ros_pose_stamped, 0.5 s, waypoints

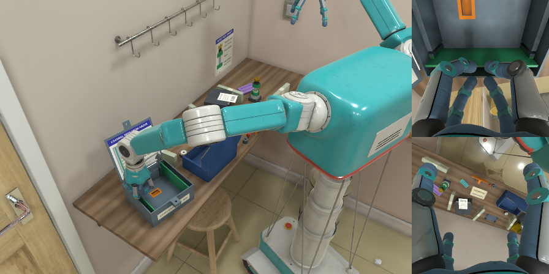R 290 -10 535, 0 0 -100, 0 100 0, 126, tips 0 -73 123, 72 0 123, 0 72 123, -72 0 123. L 276 705 99, 1 4 -100, -61 -79 -4, 19, tips 0 17 122, 16 0 123, 0 -15 122, -16 0 122. Base. Camera -472 944 1011, 62 -42 -66, -57 -82 0
right_pose: {position: {x: 0.2896, y: -0.0103, z: 0.5345}, orientation: {x: 0.000, y: -1.000, z: 0.000, w: 0.001}}
right_gripper: {position: 0.1261}
right_thumb: {thumb_x: 0.0000, thumb_y: -0.0725, thumb_z: 0.1232}
right_index: {index_x: 0.0724, index_y: 0.0000, index_z: 0.1233}
right_middle: {middle_x: 0.0000, middle_y: 0.0724, middle_z: 0.1233}
right_ring: {ring_x: -0.0724, ring_y: 0.0000, ring_z: 0.1233}
left_pose: {position: {x: 0.2762, y: 0.7055, z: 0.0987}, orientation: {x: -0.947, y: 0.322, z: 0.002, w: 0.019}}
left_gripper: {position: 0.0186}
left_thumb: {thumb_x: 0.0000, thumb_y: 0.0165, thumb_z: 0.1224}
left_index: {index_x: 0.0159, index_y: 0.0000, index_z: 0.1227}
left_middle: {middle_x: 0.0000, middle_y: -0.0155, middle_z: 0.1225}
left_ring: {ring_x: -0.0159, ring_y: 0.0000, ring_z: 0.1225}
base: {forward: 0.0000, left: 0.0000, turn_left: 0.000}

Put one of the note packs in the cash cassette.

right_pose: {position: {x: 0.2896, y: -0.0111, z: 0.5350}, orientation: {x: 0.000, y: -1.000, z: 0.000, w: 0.001}}
left_pose: {position: {x: 0.2902, y: 0.6428, z: 0.1385}, orientation: {x: -0.986, y: 0.164, z: 0.008, w: 0.024}}
left_gripper: {position: 0.0454}
left_thumb: {thumb_x: 0.0000, thumb_y: 0.0295, thumb_z: 0.1234}
left_index: {index_x: 0.0300, index_y: 0.0000, index_z: 0.1237}
left_middle: {middle_x: 0.0000, middle_y: -0.0295, middle_z: 0.1235}
left_ring: {ring_x: -0.0299, ring_y: 0.0000, ring_z: 0.1235}
base: {forward: -0.0010, left: 0.0000, turn_left: 0.000}
